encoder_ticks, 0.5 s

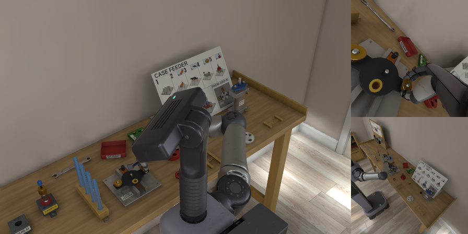R joints 109 52 64 119 -124 -72 92, 505 -136 53, 0 0 -100, 96 -28 0, 21, tips 8 22 104, 21 54 105, 5 57 105, -8 34 49. Torso joints 721. Base. Camera -403 395 1079, 63 -49 -60, -63 -78 -3
3288,2634,2772,3403,638,1229,3095,21,8,22,104,21,54,105,5,57,105,-8,34,49,721,0,0,2048

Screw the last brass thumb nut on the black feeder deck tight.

3275,2565,2789,3367,677,1095,3284,6,19,49,93,18,42,101,4,42,99,-8,35,47,720,0,0,2048
